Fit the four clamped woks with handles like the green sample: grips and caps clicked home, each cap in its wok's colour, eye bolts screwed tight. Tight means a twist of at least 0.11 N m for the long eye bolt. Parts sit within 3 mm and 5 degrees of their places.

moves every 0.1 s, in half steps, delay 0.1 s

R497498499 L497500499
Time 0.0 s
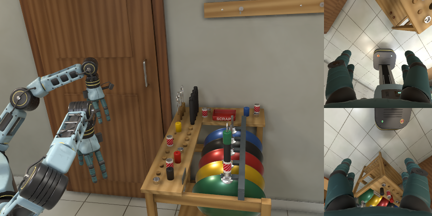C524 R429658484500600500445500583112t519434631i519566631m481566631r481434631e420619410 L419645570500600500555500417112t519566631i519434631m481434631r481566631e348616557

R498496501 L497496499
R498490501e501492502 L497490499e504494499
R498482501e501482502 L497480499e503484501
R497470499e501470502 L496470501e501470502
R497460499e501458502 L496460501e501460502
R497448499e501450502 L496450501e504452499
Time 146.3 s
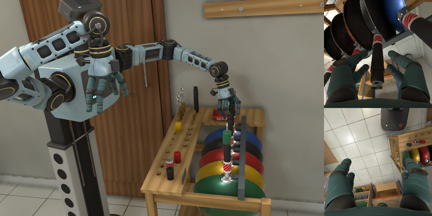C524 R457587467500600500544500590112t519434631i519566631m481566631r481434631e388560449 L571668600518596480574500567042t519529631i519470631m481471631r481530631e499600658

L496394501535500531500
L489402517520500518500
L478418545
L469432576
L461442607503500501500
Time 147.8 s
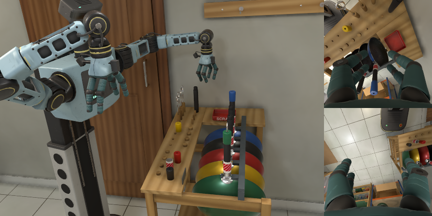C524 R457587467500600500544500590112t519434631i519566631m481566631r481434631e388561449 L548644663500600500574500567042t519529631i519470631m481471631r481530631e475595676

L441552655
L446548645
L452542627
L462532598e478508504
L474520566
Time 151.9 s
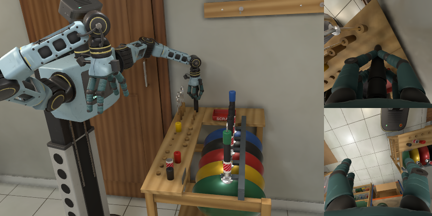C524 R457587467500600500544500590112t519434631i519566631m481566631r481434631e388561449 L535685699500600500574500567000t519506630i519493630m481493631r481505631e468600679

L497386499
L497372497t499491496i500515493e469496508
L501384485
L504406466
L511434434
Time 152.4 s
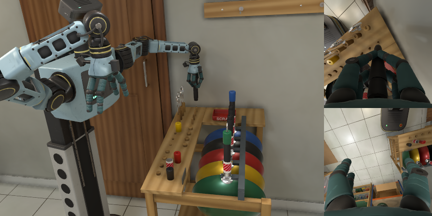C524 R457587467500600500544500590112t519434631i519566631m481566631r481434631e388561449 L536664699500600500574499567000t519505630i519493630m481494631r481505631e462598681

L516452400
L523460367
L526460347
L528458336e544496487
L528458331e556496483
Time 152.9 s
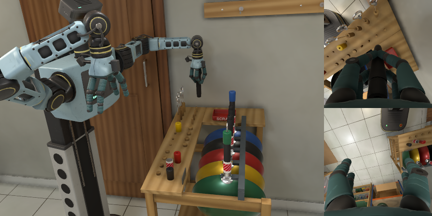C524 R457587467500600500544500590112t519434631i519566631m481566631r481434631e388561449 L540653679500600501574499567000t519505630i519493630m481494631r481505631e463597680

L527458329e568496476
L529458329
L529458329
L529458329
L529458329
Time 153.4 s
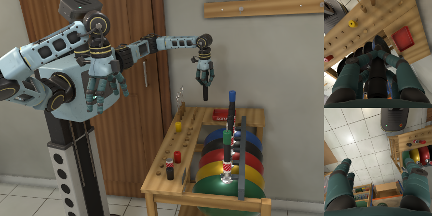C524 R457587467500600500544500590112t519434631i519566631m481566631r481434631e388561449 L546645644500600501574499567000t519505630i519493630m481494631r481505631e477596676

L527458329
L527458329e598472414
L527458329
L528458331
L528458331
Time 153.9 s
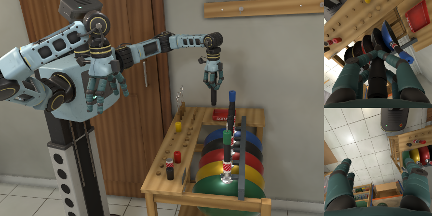C524 R457587467500600500544500590112t519434631i519566631m481566631r481434631e388561449 L553637609500600501574500567000t519505630i519493630m481494631r481505631e497591660

L530458330
L530458330
L529462333
L526470338
L522496359
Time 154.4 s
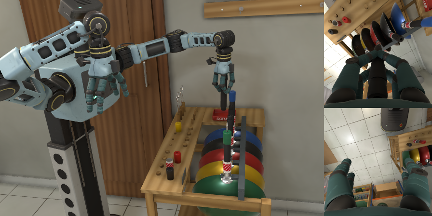C524 R457587467500600500544500590112t519434631i519566631m481566631r481434631e388561449 L559629575499600501574500567000t519505630i519493630m481494631r481505631e512586633

L517530387
L512578425
L508616459
L504632483
L501624497
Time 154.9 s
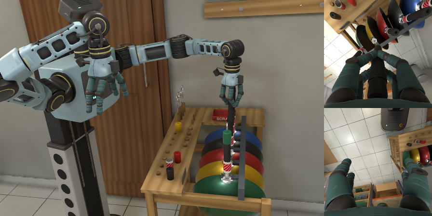C524 R457588466500600500544500590112t519434631i519566631m481566631r481434631e388561449 L563637552499600501574500567000t519505630i519493630m481494631r481505631e515588612

L501594502
L500560504
L499530503
hold
hold
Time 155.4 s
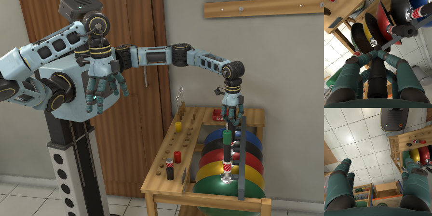C524 R457587467500600500544500590112t519434631i519566631m481566631r481434631e388561449 L563655552500600500574500567000t519505630i519493630m481494631r481505631e515596611

hold
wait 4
L497498503
L498498505
hold
hold
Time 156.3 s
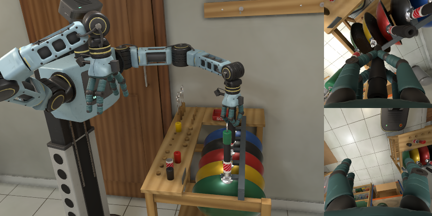C524 R457587467500600500544500590112t519434631i519566631m481566631r481434631e388561449 L563656552500600500574500567000t519505630i519493630m481494631r481505631e515596612

hold
L493500498
L489502493
L479506484
L474510478
L475512479
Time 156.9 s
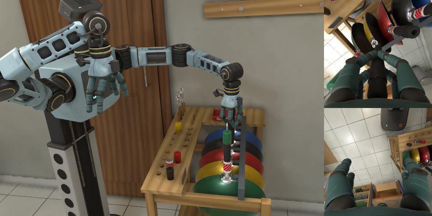C524 R457587467500600500544500590112t519434631i519566631m481566631r481434631e388561449 L562656550500600500574500567000t519505630i519493630m481494631r481505631e515596612

L485516489
L492520497
L496528501
L496540501
L497552503
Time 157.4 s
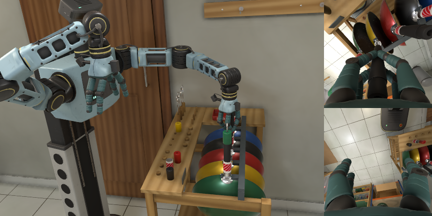C524 R457587467500600500544500590112t519434631i519566631m481566631r481434631e388561449 L559661548500600500574500567000t519505630i519493630m481494631r481505631e515598610

L495564504
L497568503
L497562503
L496550501
L497542503
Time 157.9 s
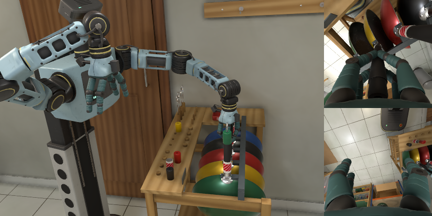C524 R457587467500600500544500590112t519434631i519566631m481566631r481434631e388561449 L559674548500600500574500567000t519505630i519493630m481494631r481505631e514604609

L497538503
L497538503
L499540503
L501532502
L499526503
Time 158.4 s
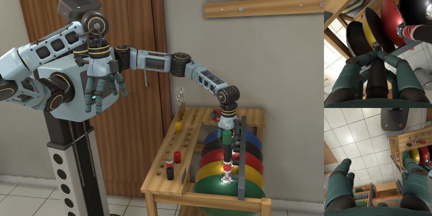C524 R456587467500600500544500590112t519434631i519566631m481566631r481434631e388561449 L559679548500600500574500568000t519505630i519494630m481494631r481504631e514607608

hold
L500524504
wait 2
L500516504
L500508504
L500500504e501490504
L499492503
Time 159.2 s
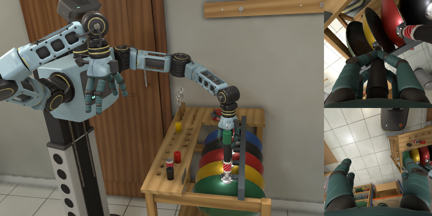C524 R456588467500600500544500590112t519434631i519566631m481566631r481434631e388561449 L559679548500600500574500567000t519505630i519494630m481494631r481504631e514607607

L499492503
hold
hold
hold
hold
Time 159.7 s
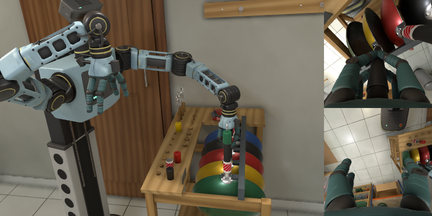C524 R457587467500600500544500590112t519434631i519566631m481566631r481434631e388561449 L559679548500600500574500567000t519505630i519493630m481493631r481504631e514605608

hold
L498496501t499494497i500512494m500514493r500487493
L498498501t499506500i500498499m500500498r500501498
Lt499519501i500483500m500484500r500518500
L498496501t500523501i500478501m500478500r500524500
L496484501t500519501i500477501m500478500r500525500
L497466503t500509500i500488500m500488500r500513500
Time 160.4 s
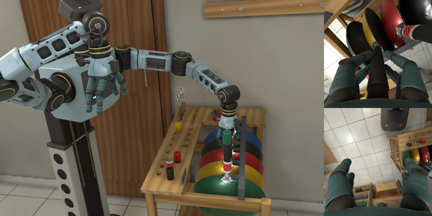C524 R457587467500600500544500590112t519434631i519566631m481566631r481434631e388561449 L559678548500600500574500567031t519524631i519478631m481478631r481522631e514605608

L499432503t500502500i500496500m500496500r500504500
L499400503
L499378503i500501500
L494374502
L480400503500504500500
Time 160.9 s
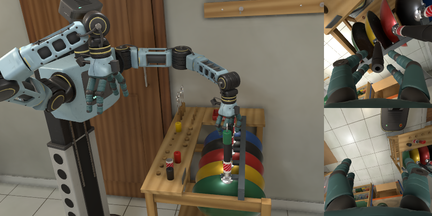C524 R457587467500600500544500590112t519434631i519566631m481566631r481434631e388561449 L559662548500600500574500567042t519529631i519471631m481471631r481529631e515599611

L461438504500508500500
L427484506500516500500
L396520507501524502500
L367544510501530502500
L348556511501534502500
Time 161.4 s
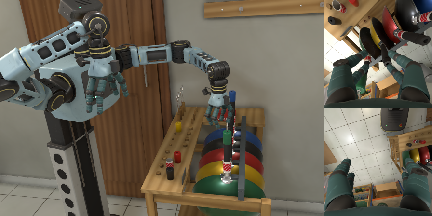C524 R457587467500600500544500590112t519434631i519566631m481566631r481434631e388561449 L547654549501600500580499560042t519529631i519471631m481471631r481529631e515594618

L340562512501536502500
L338568512499536503500
L344578512499534503500e496528512
L352588509500534504500e498532501
L364596509501532504500
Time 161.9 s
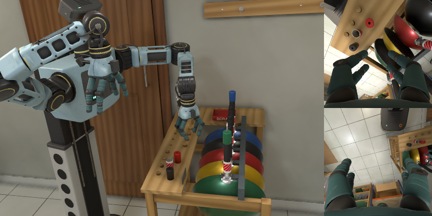C524 R457587467500600500544500590112t519434631i519566631m481566631r481434631e388561449 L516667551502600500592499539042t519529631i519471631m481471631r481529631e514599626

L379596509501530502500
L408578507499522503500
L436554505499516503500
L463530503
hold
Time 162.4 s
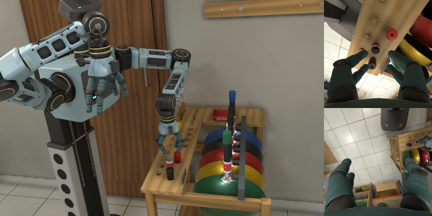C524 R457587467500600500544500590112t519434631i519566631m481566631r481434631e388561449 L495684552500600500597500522042t519529631i519471631m481471631r481529631e514606623

hold
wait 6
L501500502
hold
hold
hold
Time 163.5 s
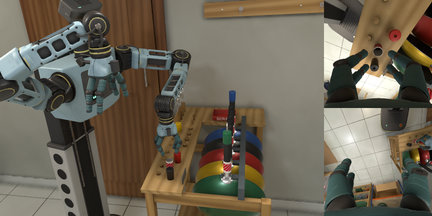C524 R457587467500600500544500590112t519434631i519566631m481566631r481434631e388561449 L494685552500600500598500522042t519529631i519471631m481471631r481529631e513607622

L499518503t500495500i500505500m500505500r500495500
L499538503
L499564503t500495500i500505500m500505500r500495500
L499576503t500495500i500505500m500505500r500495500
L499570503t500495500i500505500m500505500r500495500
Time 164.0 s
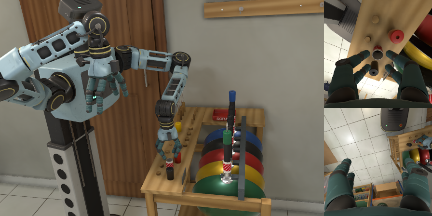C524 R457587467500600500544500590112t519434631i519566631m481566631r481434631e388561449 L494692552500600500598500522032t519524631i519476631m481476631r481524631e513610622

L497552503499502498500t500495500i500505500m500505500r500495500
L499530503t500495500i500505500m500505500r500495500
Lt500495500i500505500m500505500r500495500
Lt500495500i500505500m500505500r500495500
Lt500494500i500505500m500505500r500495500
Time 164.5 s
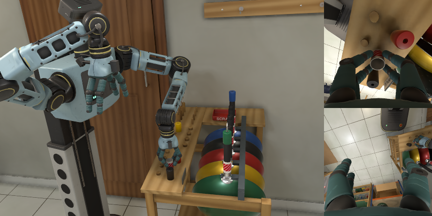C524 R457587467500600500544500590112t519434631i519566631m481566631r481434631e388561449 L494700552500600500598500521017t519516631i519483631m481483631r481517631e512615620

Lt500495500i500505500m500505500r500495500
Lt500499500i500505500m500501500r500495500
Li500501500r500495500
L498496501t500496498i500504498m500505498r500496498e503492497
L498480501t500492497i500509496m500511496r500492496
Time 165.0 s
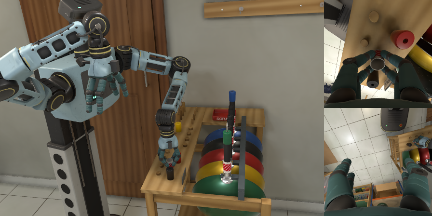C524 R457588467500600500544500590112t519434631i519566631m481566631r481434631e388561449 L494700552500600500598500521010t519512632i519487632m481485632r481512632e512615620

L501460502500498500500t500490496i500514494m500515494r500488494
L513438501500496500500
L528426500500492500500
L557416498500486500500
L582408497500482500500
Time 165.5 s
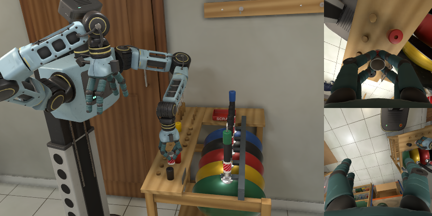C524 R457587467500600500544500590112t519434631i519566631m481566631r481434631e388561449 L497690552500600500597500524003t519509630i519489630m481489630r481510630e513610622

L607400494500476500500
L619392493500472500500
L626386493500470500500e505446502
L628384492500470500500
L628382492500470500500
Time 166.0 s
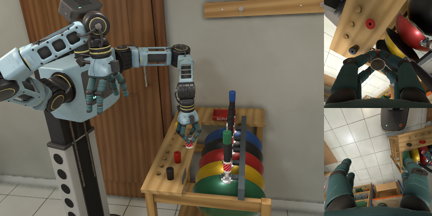C524 R457588467500600500544500590112t519434631i519566631m481566631r481434631e388561449 L520669550500600500591500541003t519509630i519489630m481489630r481510630e514601626

L628382492500470500500
L628382492499470498500
L626384495501470497500
L616394495501472497500
L599410495501476497500
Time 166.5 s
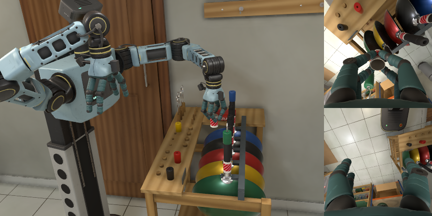C524 R457587467500600500544500590112t519434631i519566631m481566631r481434631e388561449 L546645548499600500581501559003t519509630i519489630m481489630r481510630e515592620

L573434496499482498500
L549456499
L524478502499494498500
L510490503
hold
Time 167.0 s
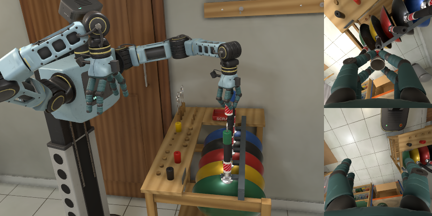C524 R457588467500600500544500590112t519434631i519566631m481566631r481434631e388561449 L559634548499600500574501567003t519509630i519489630m481489630r481510630e514587610

L499498503501500497500
hold
hold
hold
L498512501
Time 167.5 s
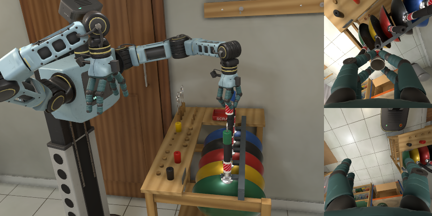C524 R457587467500600500544500590112t519434631i519566631m481566631r481434631e388561449 L559634548500600500574500567003t519509630i519489630m481489630r481510630e514586610

L497526503
L497552503
L496570506
L496572506
L498560505
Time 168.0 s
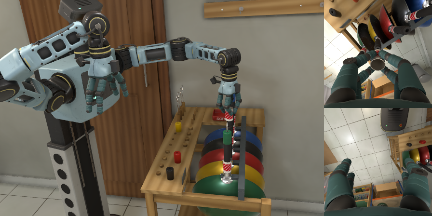C524 R457587467500600500544500590112t519434631i519566631m481566631r481434631e388561449 L559642548500600500574500567003t519509630i519489630m481489630r481510630e515589611

L497546503
L497540503
L497538503
L499536503
L498538501
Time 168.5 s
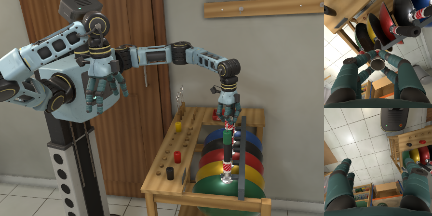C524 R457587467500600500544500590112t519434631i519566631m481566631r481434631e388561449 L559652548500600500574500567003t519509630i519489630m481489630r481510630e515594612

L498540501497500499500
L498542501494500496500
L497542503488500490500
L497542503480500480500
L496544506470500473500
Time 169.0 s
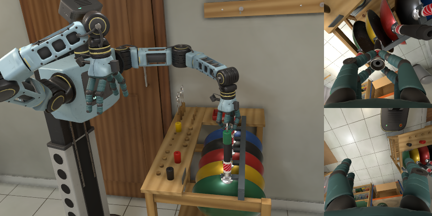C524 R457587467500600500544500590112t519434631i519566631m481566631r481434631e388561449 L559661548503600497574500567003t519508630i519489630m481489630r481510630e515598613

L496546506461500465500
L496548506456500463500
L496552506455500461500e477524592
L496556506455500461500
L497558503462500467500
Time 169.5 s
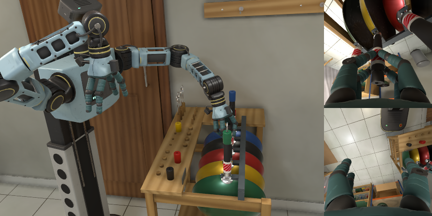C524 R456587467500600500544500590112t519434631i519566631m481566631r481434631e388561449 L558670549527592472574499568003t521508629i519488630m481489631r481511631e513602630

L497562503469502473500
L496564501478502483500
L498568501
L500564500
L500558500
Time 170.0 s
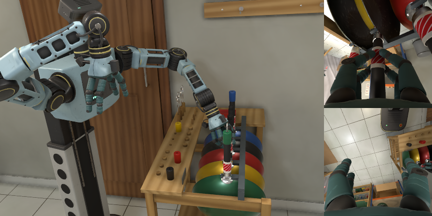C524 R457587467500600500544500590112t519434631i519566631m481566631r481434631e388561449 L558682549538583458574500567007t522510630i519487630m481487632r481513632e509608638

L500542500496500495500
L500528500
L500516500
hold
hold
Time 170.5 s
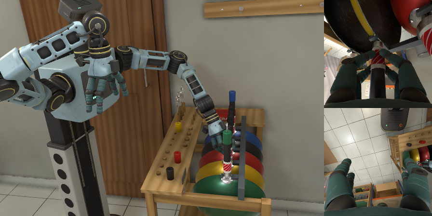C524 R456587467500600500544500590112t519434631i519566631m481566631r481434631e388561449 L558688549538582458574500567007t522510630i519487630m481487632r481514632e509612636

hold
Li500512496r500485493
Lt499495499i500506498m500508497r500492497
L502504499t501500500i500500499m500501500r500499500
Lt500502500i500498500m500499500r500501500
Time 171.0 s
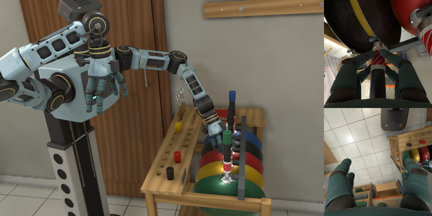C524 R456587467500600500544500590112t519434631i519566631m481566631r481434631e388561449 L558688549539582458574500567007t522511631i519488630m481486632r481515632e509612637

Lt500504500i500495501m500496500r500503500
Lt498512500i500488501m500490499r500509499
Lt498520500i500480501m500483498r500516498
L499490503t497516500i500482500m500488498r500512498
L499476503t498507500i500493500m500494499r500506499
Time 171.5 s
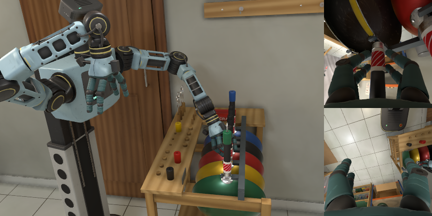C524 R457587467500600500544500590112t519434631i519566631m481566631r481434631e388561449 L559689549539581457574500567038t521527631i519473631m481473631r481527632e509613637

L499452503501500502500t498500500i500501500r500501500e504474505
L500426500506500504500m500501500r500499500e506462504
L502410499518500514500e514450486
L503404497535500530500e525446452
L504406494549500545500e534442410
